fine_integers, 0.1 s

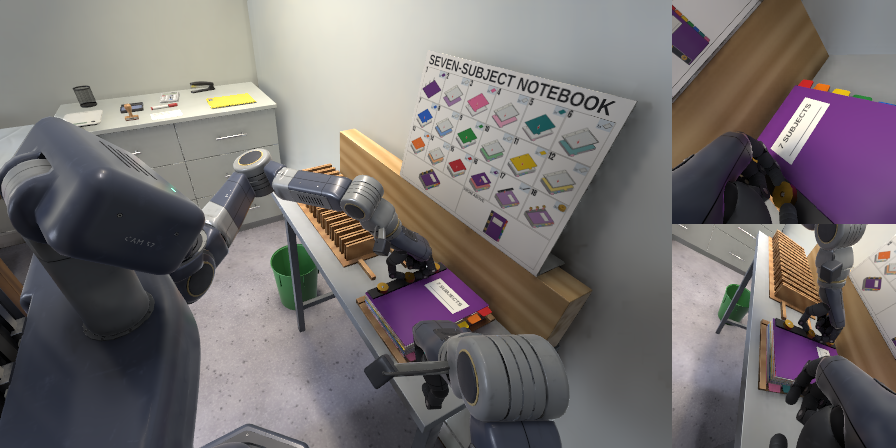R 369 -147 114, 0 0 -100, 46 89 0, 19, tips 17 24 106, 17 70 108, 6 44 74, -10 41 66, -21 39 60. L 524 74 44, 0 1 -100, -89 45 1, 9, tips 18 -29 107, 18 -63 108, 7 -44 68, -9 -40 61, -21 -40 55. Base. Camera 133 -320 594, 37 71 -60, 88 -47 -1
36854,-14688,11445,7429,30491,-33,1855,1717,2358,10646,1726,7045,10765,628,4383,7392,-982,4058,6588,-2116,3871,5967,52435,7422,4429,-16398,26786,112,892,1766,-2927,10669,1758,-6284,10847,675,-4354,6820,-940,-4024,6061,-2096,-3964,5503,0,0,0

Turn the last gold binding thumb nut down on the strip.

36842,-14695,11483,7428,30490,-41,1837,1716,2366,10645,1724,7050,10761,629,4383,7403,-984,4062,6587,-2091,3865,5971,52489,7329,4363,-10917,29455,106,0,1845,-4339,10014,2066,-4742,9986,675,-4354,6615,-1041,-4027,5849,-2080,-3966,5377,-7,-4,1
